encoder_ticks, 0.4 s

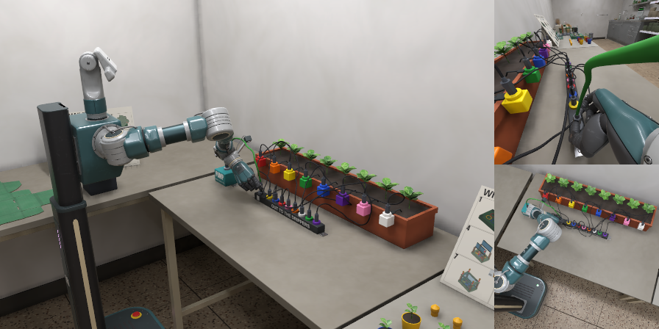R joints 101 24 -131 91 -112 96 17, 599 -227 51, 55 -28 -79, -42 -91 2, 3, tips 18 35 106, 18 60 109, 6 45 62, -10 43 56, -22 42 51. Torso joints 626. Base. Camera -428 -1710 836, 51 79 -35, 83 -56 -4
3201,2318,563,3084,779,3142,2239,3,18,35,106,18,60,109,6,45,62,-10,43,56,-22,42,51,626,0,0,2048

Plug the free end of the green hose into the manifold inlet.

3174,2298,563,3051,775,3128,2240,0,20,59,89,25,32,87,6,45,62,-10,43,55,-21,42,51,625,0,0,2048
